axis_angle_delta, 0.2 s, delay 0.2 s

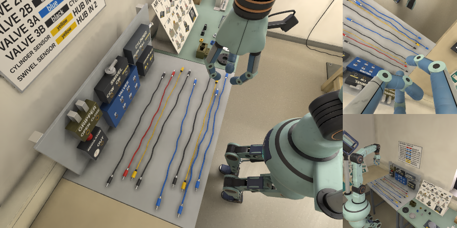R 332 104 458, 0 0 -100, 0 100 0, 31, tips 0 28 99, 18 11 147, -18 11 147. Base. Camera 359 436 787, 16 -49 -86, -95 -32 1

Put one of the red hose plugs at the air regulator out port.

position: -0.2 -0.1 0.1; rotation: 0.13 -0.98 0.16 0.1; gripper: 3.0; thumb: 0.0 0.0 0.0; index: 0.0 0.0 0.0; middle: 0.0 0.0 0.0
base: 3.8 0.9 -1.4
